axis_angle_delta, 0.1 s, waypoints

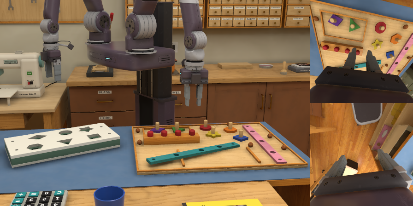R 323 -132 167, 0 0 -100, 0 100 0, 94. L 47 502 142, 1 0 -100, -86 52 -1, 32. Base. Camera 925 1455 501, -57 -77 -27, -80 60 0

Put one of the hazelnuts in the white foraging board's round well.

right position: 0.1 0.0 0.0; rotation: 0.72 -0.69 -0.05 0.1
left position: -4.4 0.1 -0.8; rotation: -0.01 0.05 1.00 13.5
base: 0.0 0.0 0.0
